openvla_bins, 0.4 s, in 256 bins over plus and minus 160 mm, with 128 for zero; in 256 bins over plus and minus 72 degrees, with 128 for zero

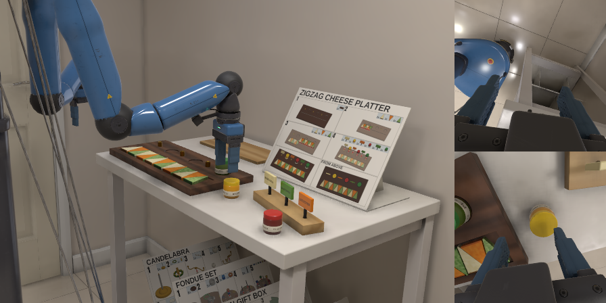R -2 36 1511, -3 96 27, 46 26 -85, 66. L -523 -115 2007, -2 96 26, 68 -18 71, 85. Base. Camera 520, 2 -96 -26

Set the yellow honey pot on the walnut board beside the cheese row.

137 132 118 128 128 128 178 128 128 128 128 128 128 230 128 128 128
